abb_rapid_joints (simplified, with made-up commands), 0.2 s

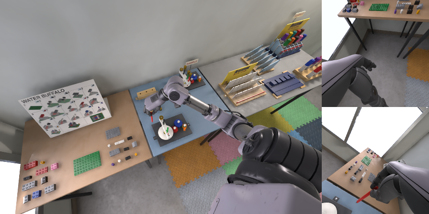R joints 0 36 119 66 -76 -37, 444 -290 238, 9 10 -99, 54 83 13, 2, tips 14 38 124, 21 53 125, 5 55 125, -12 41 60, -27 38 54. L joints -62 26 133 20 -56 35, 77 287 92, -41 -34 -84, -86 -17 49, 96, tips 15 12 123, 26 -105 124, 5 -106 125, -16 -106 122, -40 -102 103. Torso joints 580. Base. Head -53 60. Camera 200 -53 895, 30 -40 -87, -80 -60 0
T_ROB_R: MoveAbsJ [-0.1,36.3,119.2,65.7,-76.3,-36.5], v10, fine, tool0;
T_ROB_R: g_MoveTo 1.5;
T_ROB_R: Set_thumb [14.0,37.6,124.2];
T_ROB_R: Set_index [21.0,53.5,125.4];
T_ROB_R: Set_middle [5.0,54.8,125.2];
T_ROB_R: Set_ring [-11.5,41.1,60.3];
T_ROB_R: Set_little [-27.3,38.5,54.5];
T_ROB_L: MoveAbsJ [-62.1,26.0,133.1,20.0,-55.7,34.7], v10, fine, tool0;
T_ROB_L: g_MoveTo 96.0;
T_ROB_L: Set_thumb [15.0,12.0,123.1];
T_ROB_L: Set_index [25.9,-105.4,124.4];
T_ROB_L: Set_middle [5.0,-106.2,125.3];
T_ROB_L: Set_ring [-16.1,-106.3,121.7];
T_ROB_L: Set_little [-39.7,-102.0,103.2];
Set_torso [579.8];
Set_base [0.0,0.0,0.0];
Set_head [-52.8,60.1];

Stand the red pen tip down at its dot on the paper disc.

T_ROB_R: MoveAbsJ [-3.6,40.0,122.9,73.4,-77.3,-42.5], v200, fine, tool0;
T_ROB_R: g_MoveTo 0.0;
T_ROB_R: Set_thumb [14.8,42.2,122.8];
T_ROB_R: Set_index [20.7,51.0,125.2];
T_ROB_R: Set_middle [5.0,53.2,124.2];
T_ROB_R: Set_ring [-11.4,40.6,60.6];
T_ROB_R: Set_little [-27.3,38.5,54.4];
T_ROB_L: MoveAbsJ [-62.1,25.8,133.1,19.9,-55.8,34.5], v10, fine, tool0;
Set_base [0.0,-0.2,0.0];
